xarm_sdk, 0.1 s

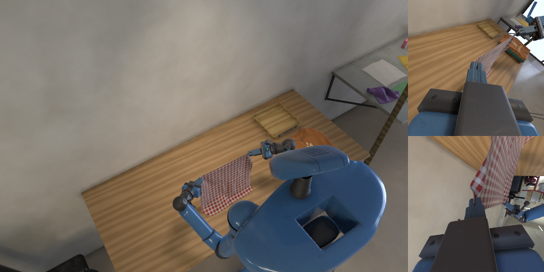R 521 -169 1141, 55 72 -43, -83 44 -34, 2. L 521 171 1141, 49 -79 -38, -79 -58 19, 2. Base. Camera -385 643 2741, 56 -31 -77, -52 -85 -3
right.set_servo_cartesian([520.9, -169.2, 1141.4, -141.4, 57.0, -84.0])
right.set_gripper_position(16)
left.set_servo_cartesian([520.7, 171.3, 1141.2, 153.8, -64.8, -29.7])
left.set_gripper_position(16)
base.move(0.0, 0.0, 0.0)

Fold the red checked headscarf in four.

right.set_servo_cartesian([549.1, -170.1, 1127.4, -143.9, 56.2, -87.0])
right.set_gripper_position(3)
left.set_servo_cartesian([548.8, 171.4, 1127.3, 155.3, -63.1, -30.4])
left.set_gripper_position(0)
base.move(0.2, 0.2, 0.0)
